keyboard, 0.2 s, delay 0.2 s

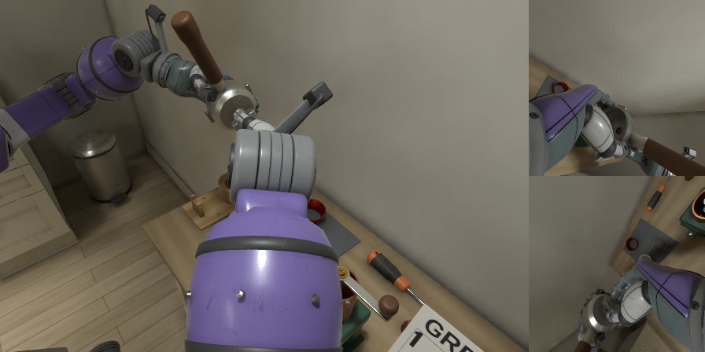R -28 279 431, -46 0 89, 44 87 23, 23, tips 15 27 125, 24 66 125, 7 66 125, -10 40 66. L -56 270 487, 47 -4 -88, -79 -48 -39, 64, tips 15 -11 124, 21 -88 125, 4 -91 125, -13 -85 122. Base. Camera 646, 0 66 75, 100 1 0

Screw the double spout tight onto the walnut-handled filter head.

R> x1 L> x15
